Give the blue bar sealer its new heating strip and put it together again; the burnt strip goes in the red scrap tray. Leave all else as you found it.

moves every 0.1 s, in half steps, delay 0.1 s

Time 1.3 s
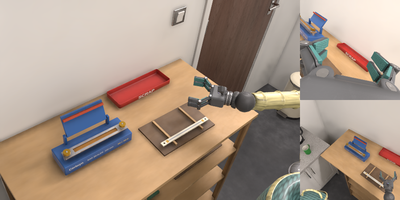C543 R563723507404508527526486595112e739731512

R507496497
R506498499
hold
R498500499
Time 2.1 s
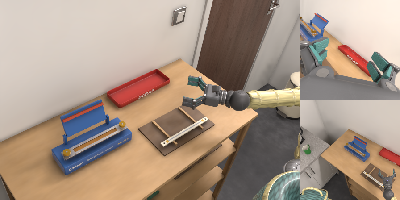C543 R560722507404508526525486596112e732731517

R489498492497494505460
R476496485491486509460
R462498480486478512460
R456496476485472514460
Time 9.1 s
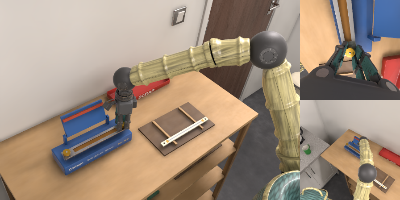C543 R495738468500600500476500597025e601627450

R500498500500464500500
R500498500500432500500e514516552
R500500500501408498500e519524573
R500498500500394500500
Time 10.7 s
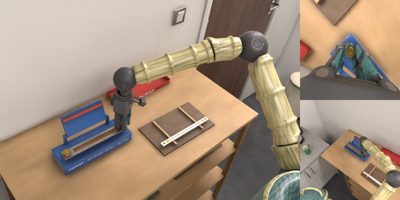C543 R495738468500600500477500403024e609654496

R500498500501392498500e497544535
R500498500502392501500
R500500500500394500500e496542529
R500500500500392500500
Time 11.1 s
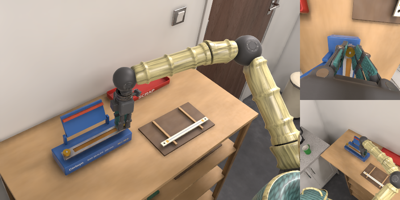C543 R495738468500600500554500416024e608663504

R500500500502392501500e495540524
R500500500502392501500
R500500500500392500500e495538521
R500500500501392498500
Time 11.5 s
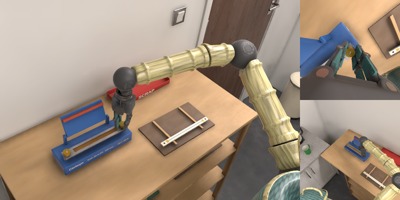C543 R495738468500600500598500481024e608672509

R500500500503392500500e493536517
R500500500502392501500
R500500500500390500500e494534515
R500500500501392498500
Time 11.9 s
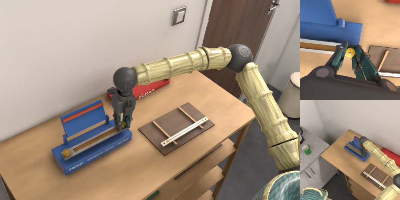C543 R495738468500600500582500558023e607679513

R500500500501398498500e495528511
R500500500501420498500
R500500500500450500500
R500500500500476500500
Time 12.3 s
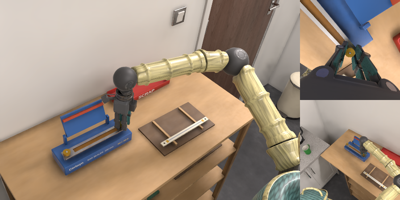C543 R494738468500600500524500597023e605685515

hold
hold
R500500500500516500513e498500499
R500500500500536500500
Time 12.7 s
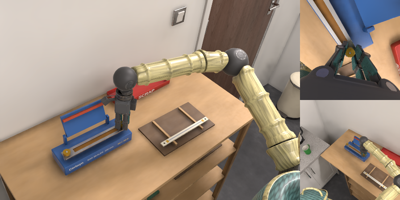C543 R494738468500600500513500599023e605686516

R500498500500566500500e503480492
R500498497500590500500e503474490
R499500494500600500500
R500500497500604500500e505470486
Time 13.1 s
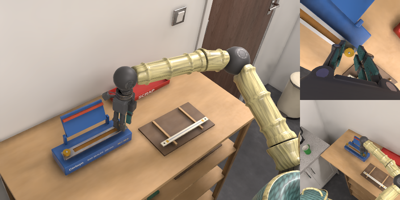C543 R494738468500600500554500584037e606682514

R500498500500602500500
R500498500499604502500e505472486
R500498500499604502500
R501500498500602500500e504468484
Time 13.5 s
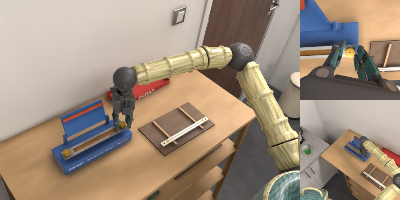C543 R494738468500600500597500523037e607676511

R500500497500604500500
R500500497499604502500e504466481
R500498500499604502500
R502498501497602500500e504466478
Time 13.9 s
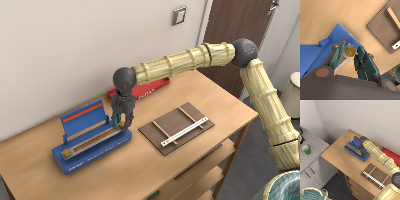C543 R494738468500600500586500448037e608668507

R498498499500602500500
R500500497500602500500e501462471
R500498497499604502500
R500498500499602502500e502462470
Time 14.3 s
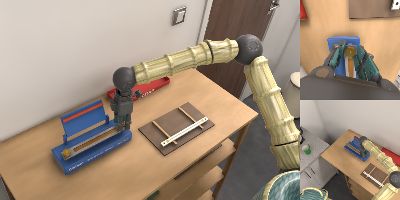C543 R494738468500600500526500403037e608660501

R500498500500602500500
R501498498500604500500e500460463
R501498498499604502500
R500500500499602502500
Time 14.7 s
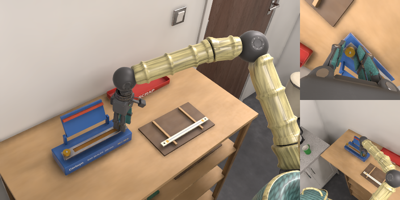C543 R494738468500600501452500412037e609651494

R498500499498602499500e495458452
R500498497498604499500
R500500500500602500500e494460447
R500498500500596503500
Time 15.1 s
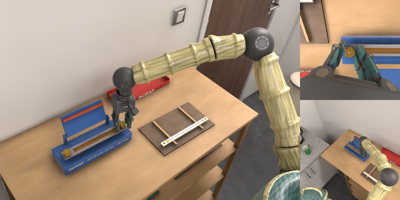C543 R494738468501600500404500471037e608642483

R500498500499576502500
R501498498500546500480e495484472
R500500500500508500500
R500500500500472500500
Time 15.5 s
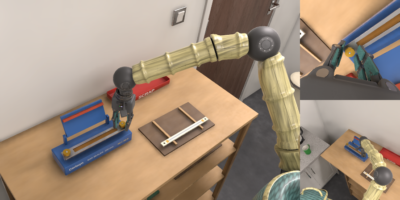C543 R494738468500600500403500526033e607636474

R500500500500434500500e505526541
R500500500501406498500e507540559
R500500500501392498500
R498500499500390500500e507548559
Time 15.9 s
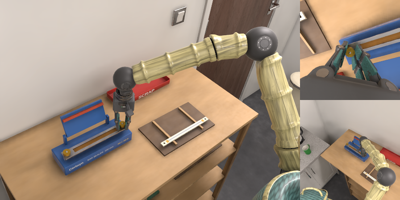C543 R495738468500600500401500484023e608641481

R498500499500388500500
R498500499500390500500e503550554
R498500499500390500500
R498500499500388500500e499548546
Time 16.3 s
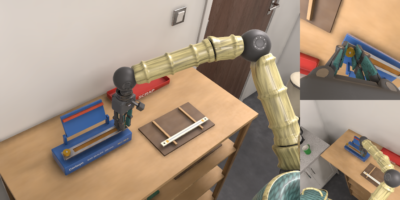C543 R495738468500600500444500417023e609651493

R498500499501388498500
R498500499501390498500e498546538
R498500499500390500500
R498500499500390500500e498544530
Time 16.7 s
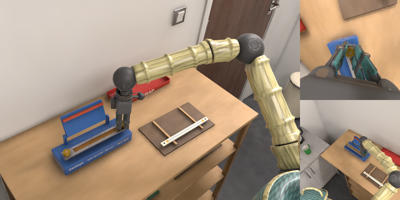C543 R495738468500600500523500403023e608660502

R498500499500390500500
R498500499500388500500e497544528
R498500499500388500500
R500500500500392500500e495540524
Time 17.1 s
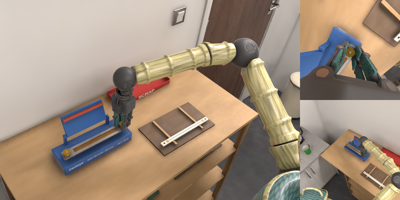C543 R495738468500600500587500451023e608669507

R500500500502392501500
R500500500502394501500e494536518
R498500499501396498500
R498500499501394498500e494534515
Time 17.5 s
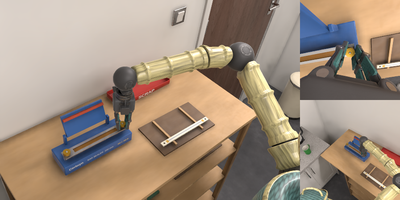C543 R495738468500600500596500528023e607677512

R498500499500394500500
R500500500500396500500e495532514
R500500500502394501500
R500500500502396501500e495530511
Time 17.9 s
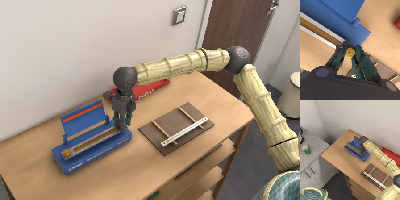C543 R494738468500600500548500588023e606683515

R500500500503414500500
R500500500501440498500
R500500500500466500500
hold
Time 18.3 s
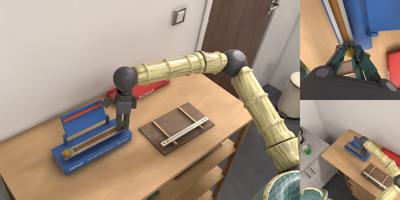C543 R494738468500600500487500599023e605688516

hold
R500500500500504500513
R500500500500516500500e498500499
R500498500500534500500
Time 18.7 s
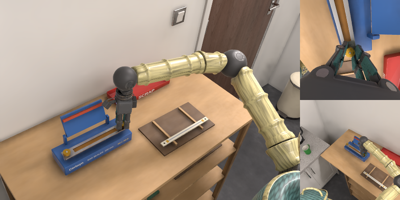C543 R494738468500600500482500598027e605688516

R500498497500564500500e502484494
R500498497500590500500
R500500497500602500500e504476491
R500500500500604500500
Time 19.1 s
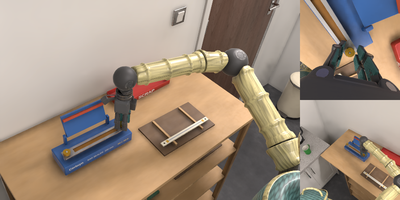C543 R494738468500600500526500597036e605685515

R500500500499606502500e505472489
R501498498499606502500
R501498498500606500500e505470486
R500498500500608500500
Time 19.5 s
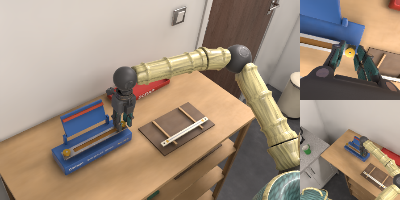C543 R494738468500600500586500550036e607679513

R498500499499608502500e504468484
R501498498499610502500
R501500498500610500500e504466481
R498498499498610499500
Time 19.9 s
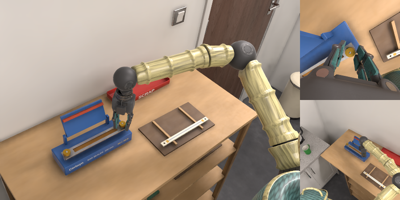C543 R495738468500600500596500472036e608671509

R498500499499610502500e503462475
R500498500499610502500
R501498498500610500500e504460471
R500498500500610500500
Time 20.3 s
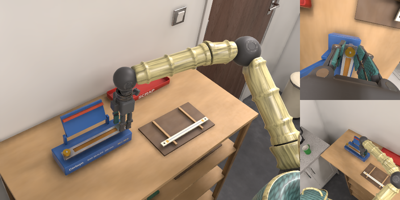C543 R494738468500600500545500411036e609663504

R500500500500610500500e502458467
R501498498499610502500
R500500500499610502500e501456461
R498500499499608502500
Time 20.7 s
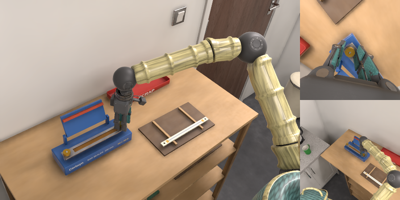C543 R494738468500600500465500406036e609654496

R498500499498610499500e497456453
R501498498498612499500
R501498498500610500500e495456445
R501498498500608500500
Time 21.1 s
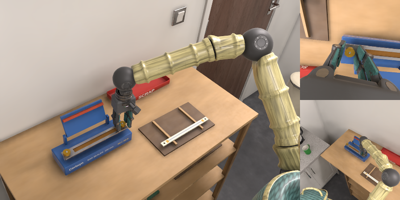C543 R494738468500600500408500461036e608644486

R498498499499588502500e495468449
R498498499502560501480
R502500501500520500500
R500500500500484500500
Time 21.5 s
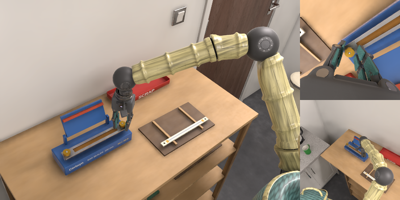C543 R494738468500600500403500524036e607637475

R499500502500444500500e505524541
R499500502500410500500
R499500502500392500500e508546565
R499500502502388501500
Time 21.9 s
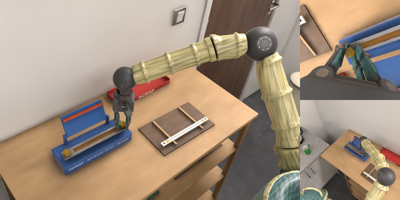C543 R495738468500600500401500490025e608641481

R497500500502388501500e505550558
R497500500500388500500
R497500500500388500500e499550549
R497500500502388501500e499550546
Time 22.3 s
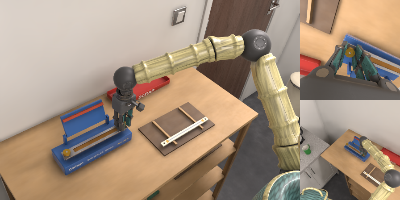C543 R495737468500600500440500420025e609650493

R497500500502388501500
R496500499502388501500e496546536
R497500498502386501500
R497500498500386500500e494546533
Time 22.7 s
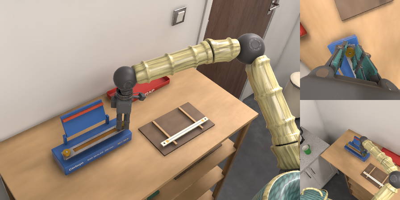C543 R495737468500600500516500401025e609660501

R497500498500388500500
R497500498500388500500e495546528
R498500496500388500500
R498500496500386500500e495542524
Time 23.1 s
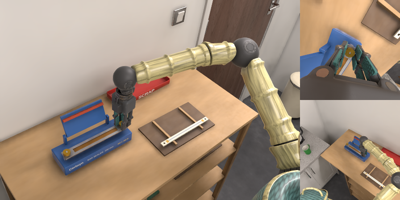C543 R495737468500600500583500445025e608669507

R500500497500388500500
R500500497500392500500e496538519
R501502496500392500500
R501502496500392500500e493536517
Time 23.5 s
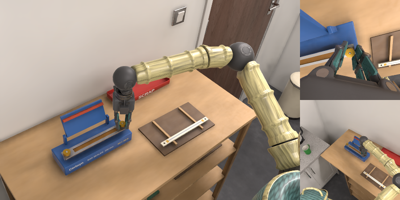C543 R494737468500600500597500522025e607676512

R501502496500392500500
R502502497501392498500e494536515
R502502497501392498500
R501502498501392498500e493532510
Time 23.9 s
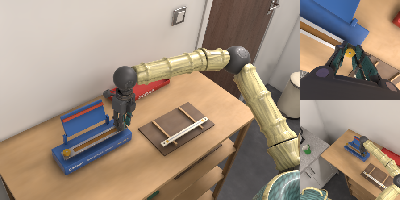C543 R494737468499600500553500585025e606683515

R501502498501404498500
R501502498501430498500
R503502500501456498500e497514505
hold
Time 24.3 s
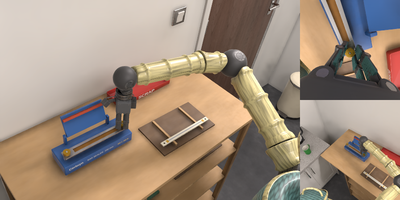C543 R494737468500600500490500599025e605688516

hold
R503502500500498500500
hold
hold
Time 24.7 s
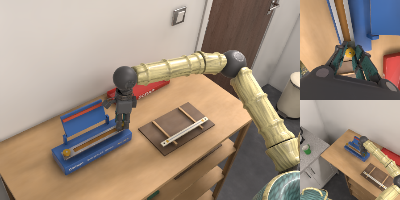C543 R494737468499600500481500598025e604689517

R503502500501514498511
R503502500501534498500
R503502500500564500500e503484495
R500498500499590502500e505480494
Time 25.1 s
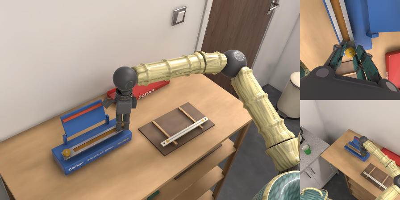C543 R494738468500600500493500600037e605688516

R498498499499604502500
R498498499500604500500e501474488
R498498499500604500500
R500500500497604500500e505472489
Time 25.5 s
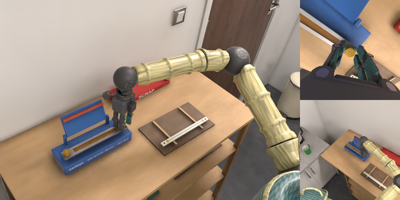C543 R494737468500600500560500580036e606683514

R502498501499606502500
R501498498500604500500e505470486
R500498497500606500500
R500500500499608502500e504468484
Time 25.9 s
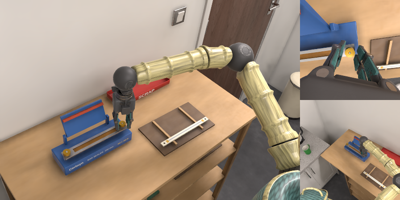C543 R495737468500600500599500515036e607676511

R500498500499610502500
R500498500499608502500e504464478
R500500497500610500500
R501500498498610499500e503464475
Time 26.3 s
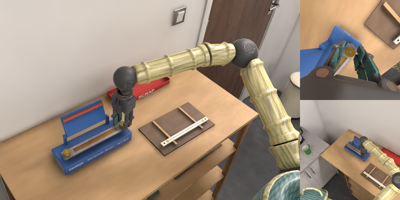C543 R494737468500600500579500438036e608668507

R500498500499608502500
R500500500499610502500e503462472
R500498497500610500500
R500498497500610500500e501458464
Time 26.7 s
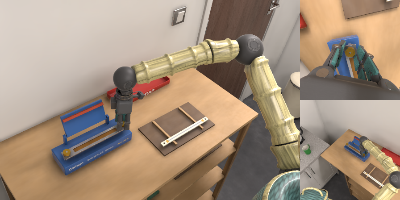C543 R494738468500600500509500400036e609660501

R500498500500610500500
R500500500499608502500e499458460
R500498500499608502500
R500498500499610502500e498456452
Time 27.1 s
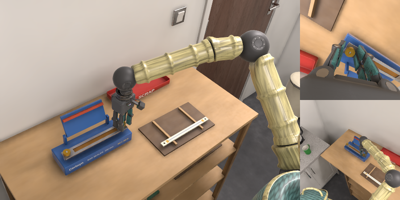C543 R494738468500600500433500425036e609650493

R500498500500590500500
R501500498500560500480
R500500500500524500500
R498500499500488500500
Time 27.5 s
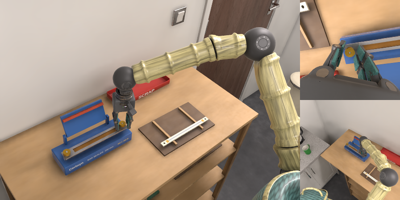C543 R494738468500600500402500482036e608642483

R500500500500450500500e504526532
R500500500500416500500
R502500501500396500500e504546552
R498500499500390500500e500548552
